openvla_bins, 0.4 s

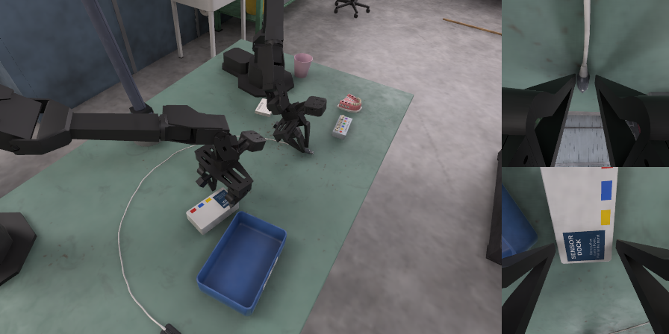R -64 66 696, -2 67 74, -68 -55 48, 66. L 155 -58 847, 48 74 46, 50 -67 56, 21. Camera 608, 2 -66 -75

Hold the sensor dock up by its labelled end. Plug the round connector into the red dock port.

129 134 138 129 128 127 255 128 130 125 124 129 128 81
